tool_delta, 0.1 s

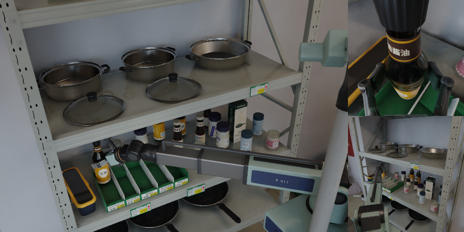R -384 940 1222, -81 47 36, 41 0 91, 76. Base. Camera 1075, -2 51 86, 100 5 0

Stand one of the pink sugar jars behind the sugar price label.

R502500489500500500500
